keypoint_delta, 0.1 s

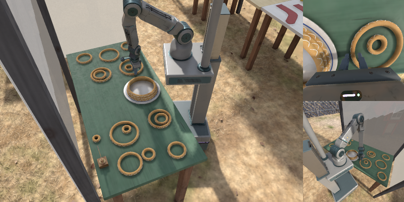R -129 1175 1340, -4 99 10, -36 -11 93, 27. Base. Camera 1207, 0 75 66, 100 0 0

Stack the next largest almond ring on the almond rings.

R499514500500500500500500500 B500500500
